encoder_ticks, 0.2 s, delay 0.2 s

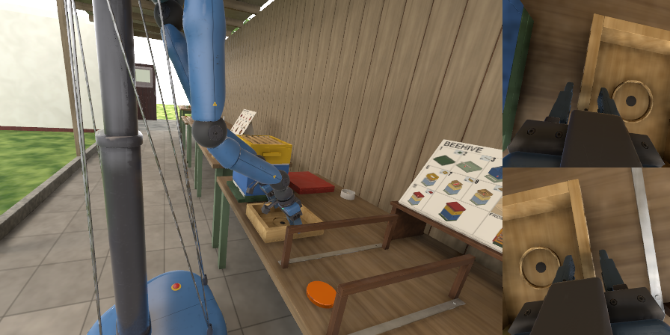R joints 0 -3 67 -8 -36 15, 465 -235 754, 46 -8 -89, -17 -99 0, 44. L joints -35 18 39 -22 -33 42, 503 -27 756, 47 -8 -88, -17 -99 0, 44. Torso joints 828. Base. Camera -135 -834 1227, 50 82 -29, 86 -50 9
2050,2008,2809,1962,1636,2214,44,1646,2249,2493,1793,1674,2525,44,828,0,0,2048

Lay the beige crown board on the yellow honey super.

2051,2013,2794,1961,1646,2215,44,1651,2261,2465,1801,1687,2518,44,828,0,0,2048
